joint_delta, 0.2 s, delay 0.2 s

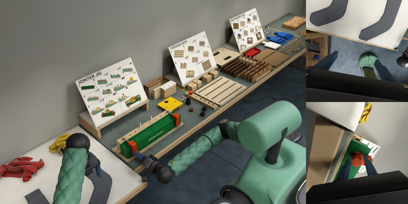R joints 59 26 -90 116 -33 -91 -39, 743 56 52, 100 0 2, -1 63 78, 40. L joints 103 77 -85 121 101 -103 45, 599 450 273, 0 0 -100, 0 -100 0, 110. Torso joints 631. Base. Camera -220 821 1264, 60 -56 -58, -69 -72 -3

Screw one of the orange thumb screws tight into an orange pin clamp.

R635485356501580438084500 L500500500501500500500500 B500500500
